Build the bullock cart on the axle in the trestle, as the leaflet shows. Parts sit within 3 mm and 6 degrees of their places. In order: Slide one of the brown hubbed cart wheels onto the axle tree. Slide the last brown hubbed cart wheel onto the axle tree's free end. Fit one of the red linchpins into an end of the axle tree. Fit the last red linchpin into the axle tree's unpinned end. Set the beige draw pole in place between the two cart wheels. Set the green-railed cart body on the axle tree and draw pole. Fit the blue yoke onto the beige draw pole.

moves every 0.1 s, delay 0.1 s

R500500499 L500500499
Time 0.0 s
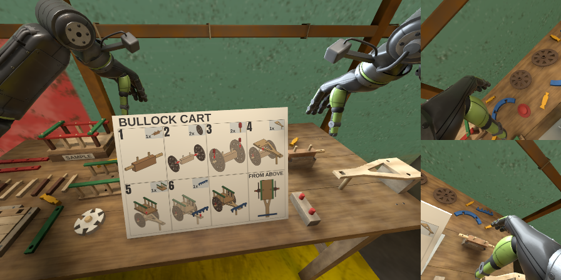C536 R573546344499600501508499600096t515488623i521606624m504606625r487607622l472604602e619539275 L440544363500600500492500400096t515512623i521394624m504394625r487393622l472396602e392539296

R500498499 L500498499
R500494499e500494500 L500494499e500494500
R500487499e500487500 L500487499e500487500
R500481500e500481500 L500481500e500481500
R500477500e499478501 L500477500e501478500
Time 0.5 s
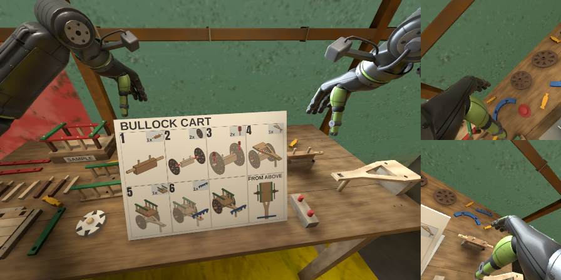C536 R573545344499600501508499600096t515488623i521606624m504606625r487607622l472604602e619539275 L440543363500600500492500400096t515512623i521394624m504394625r487393622l472396602e392540297

R500476499e499478501 L500476499e501478501
R500477499e500478500 L500477499e501478501
R500478499e500478500 L500478499e500478500
R500479499e500479500 L500479499e500478500
R500479499e500479500 L500479499e500479500
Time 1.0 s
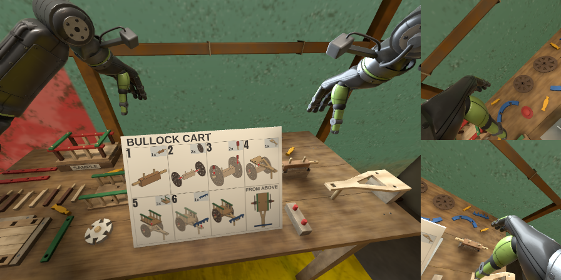C536 R573544344499600501508499600096t515488623i521606624m504606625r487607622l472604602e618539275 L440542364500600500492500400096t515512623i521394624m504394625r487393622l472396602e393539297

R499480499e500479500 L500479499e500479500
R499480499e500479500 L500480499e500480500
R500480499e500480500 L500481499e500480500
R500481499e500481500 L500482499e499481500
R500480499e500479500 L500479499e500479500
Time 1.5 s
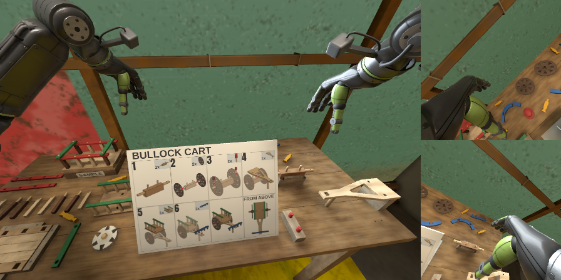C536 R573544344499600501508500600096t515488623i521606624m504606625r487607622l472604602e618539275 L440542364500600500492500400096t515512623i521394624m504394625r487393622l472396602e393539297

R500479499e500479500 L500478499e500479500
R500480499e500480499 L500480499e499480500
R500483499e501481499 L500483499e498481499
R500487499e502484498 L499488499e497484498
R500493499e501490499 L499493499e498491499
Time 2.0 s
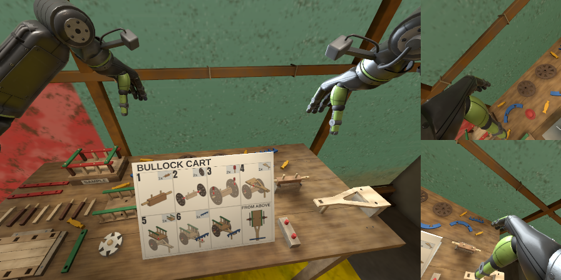C536 R573545344499600501508500600096t515488623i521606624m504606625r487607622l472604602e619539275 L440543364500600500492500400096t515512623i521394624m504394625r487393622l472396602e393540297

hold
hold
hold
hold
hold
B500500495
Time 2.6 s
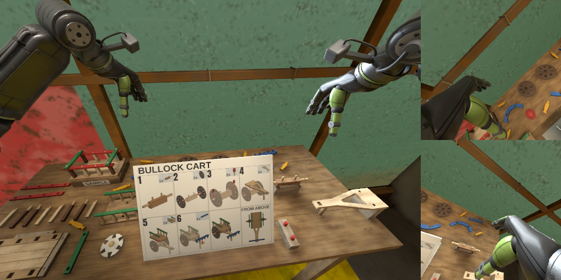C536 R573546344499600500508500600096t515488623i521606624m504606625r487607622l472604602e619539275 L440544364500600500492500400096t515512623i521394624m504394625r487393622l472396602e392539296

B499501481
B497502464
B496503449
B496503439
B496504435
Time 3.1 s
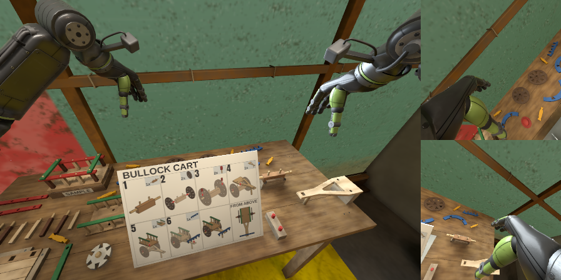C536 R573546344499600500508500600096t515488623i521606624m504606625r487607622l472604602e618539278 L440544363500600500492500400096t515512623i521394624m504394625r487393622l472396602e391539294

B496504438
L500500499 B497503447
B498502460
B498501477
hold
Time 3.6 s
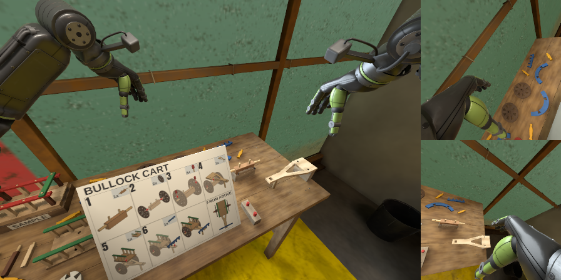C536 R573546344499600501508499600096t515488623i521606624m504606625r487607622l472604602e618539275 L440544363499600500492500400096t515512623i521394624m504394625r487393622l472396602e391539295

hold
hold
hold
hold
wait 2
Li498500500m500512501r500507501l500501500
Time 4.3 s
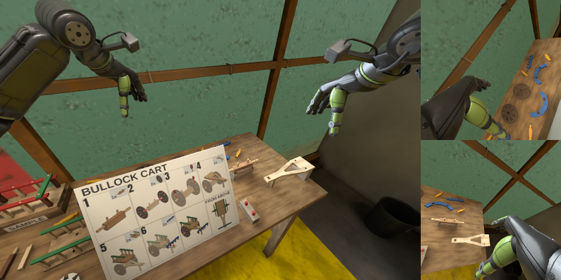C536 R573546344499600501508500600096t515488623i521606624m504606625r487607622l472604602e619539274 L440544363500600500492500400096t515512623i521394624m504394625r487393622l472396602e392539296

Li496500500m500543488r500533498l502518507
Li495500500m501558464r502561474l505549500
Lm502543455r502554453l507562474
Li498500500m502519466r504530452l505543455
Lr502507474l503514462
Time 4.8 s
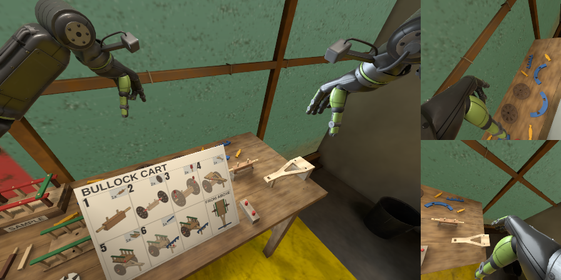C536 R573546344499600501508500600096t515488623i521606624m504606625r487607622l472604602e619539274 L440544363500600500492500400072t515512623i516396624m505454586r490458586l477456591e392539296

Lm500502493r500501492l501500480
Lm500501495r500500495
L498506500500501500500t500490501i500510501r500499495l501500496
L494518503501504500500t500488501i500511501
L490531506501506501500t500487501i500513500
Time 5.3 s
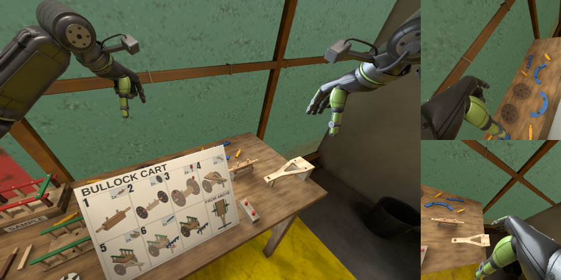C536 R573546344499600501508500600096t515488623i521606624m504606625r487607622l472604602e619539274 L439546364500600500490500400063t515507624i515401625m506457574r490460567l479461560e392540296

L487543508501509501500t500490497i500513490
L486549509501510501500t500489490i500514484
L486551509502510501500t501487483i501511484
L487551509502511502500i501510492
L487551509501511502500t501489491i501510497e490517488
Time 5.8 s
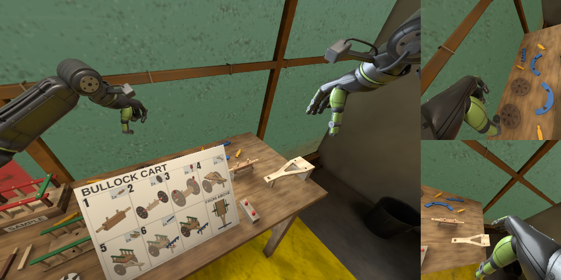C536 R573546344499600501508500600096t515488623i521606624m504606625r487607622l472604602e619539274 L433570369497600503473502404032t516486612i516422609m506457574r490459566l479461559e385552290

L486551509501510501500t500495498i500501499
L486551509502510501500t500492498i501505498m500500498r500500498l500500499
L487552509502510501500t500497499i500502500m500499500r500501500l500501500
L487552509501511501500m500500501
L487551509501511501500m500500501r500500501l500500501
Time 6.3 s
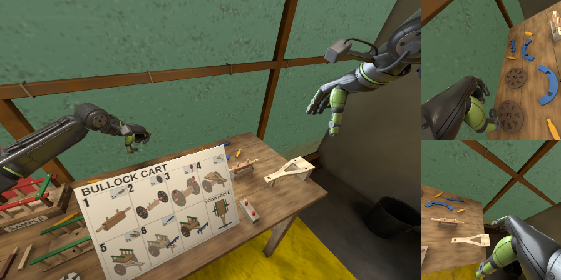C536 R573546344499600501508499600096t515488623i521606624m504606625r487607622l472604602e619539274 L426598375495600506455503411018t517477606i517431607m506456573r490460566l479461559e381561285

L488551509502510501500t500498499i500504499r500499500l500499500
L488551508502510501500t501491498i502509497m500500497r500500497l500499498
L488550508502510501500t500499500i500501500m500499500r499500500l501500500e507515504
L490545507502509501500t500501501i499496501m500500501r500500501l500500501
L492534505501506501500
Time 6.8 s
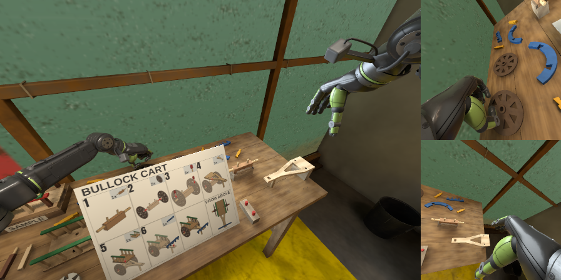C536 R573546344499600501508499600096t515488623i521606624m504606625r487607622l472604602e619539274 L419625380494599509438504421012t517473605i518435606m506456573r490460565l479461559e383571286

L495523502
L498510500
L500502499
hold
hold
hold
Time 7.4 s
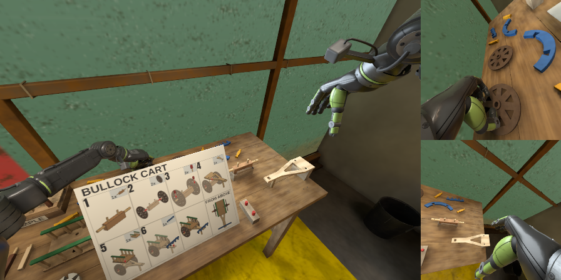C536 R573546344499600501508500600096t515488623i521606624m504606625r487607622l472604602e619539274 L417633381494599510436504424016t517475606i517431607m506457574r490460566l479461560e386575288

hold
L499500499
hold
L499500499
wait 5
L499508499501501500500
L499516499
L500517499
L500513500
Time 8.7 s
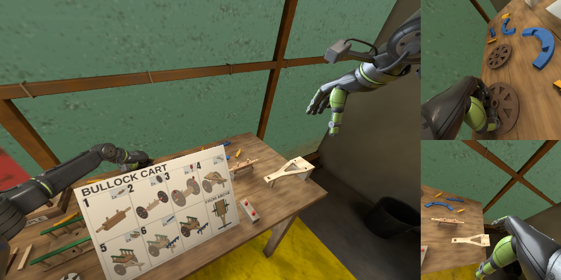C536 R573546344499600501508500600096t515488623i521606624m504606625r487607622l472604602e619539274 L417637381494599510435504424016t517475606i517431607m506457574r490460566l479461560e386577288

L499507499
hold
L499501499
hold
Lt500501501i500500501
hold
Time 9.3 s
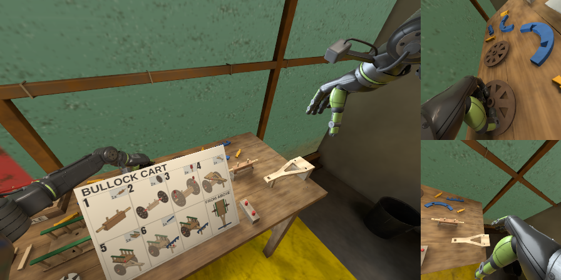C536 R573546344499600501508499600096t515488623i521606624m504606625r487607622l472604602e619539274 L417640381494599511435504424016t517475606i517431607m506457574r490460566l479461560e387578288

L500501499t501496501i501505501
hold
L499502499i501505500
Lt500497500i500505500
Li500501500
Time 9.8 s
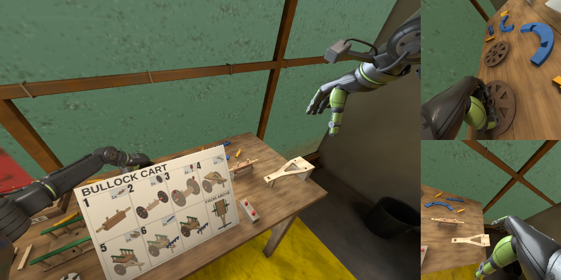C536 R573546344499600501508500600096t515488623i521606624m504606625r487607622l472604602e619539274 L417640381494599511435504424010t518472607i518435608m506457574r490460566l479461560e387578288

Lt500501499i500502499
Lt500496498i501506497m500500498r500500498l500500498
Lt501492496i502511495m500500497r500500497
L500502499t501489496i502511495m500500497l501500497
Lt501488495i502513494m500500497r500500497
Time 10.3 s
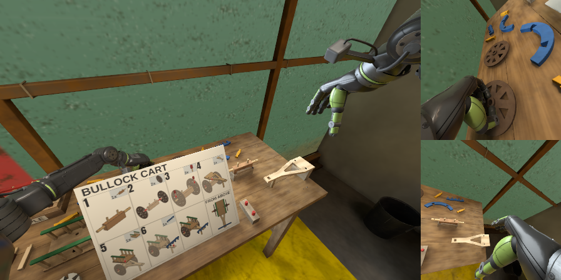C536 R573546344499600501508500600096t515488623i521606624m504606625r487607622l472604602e619539274 L417640381494599511435504424009t517471606i518436608m506457572r490460564l478461558e387578288

Lm500500497r500500497l501499498
Lm500500497l500500498
Lm500500497r500500497l500500498
hold
Lm500500497r500500497l500499498
hold
Lm500500497r499499498l500499498
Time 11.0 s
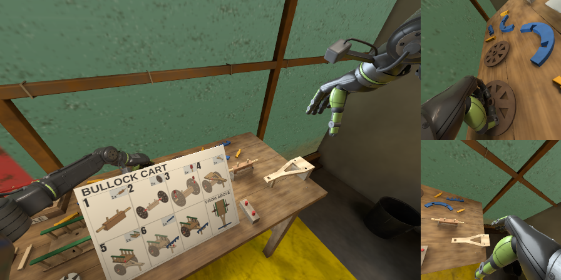C536 R573546344499600501508500600096t515488623i521606624m504606625r487607622l472604602e619539274 L417640381494599511435504424009t517470606i518436608m506456566r491460559l479460554e387578288

hold
hold
L500495498m500499499r500499499l500499498
L500489498
L499480499
L499473498r500499499
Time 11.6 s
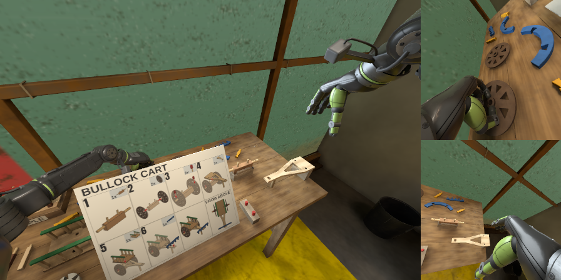C536 R573546344499600500508500600096t515488623i521606624m504606625r487607622l472604602e619539274 L417637381494599510435504424009t517471607i518437608m506456563r490458557l478458551e387577287

L500462499
L500454500
L499450500
L500450499
L499452499e498480503
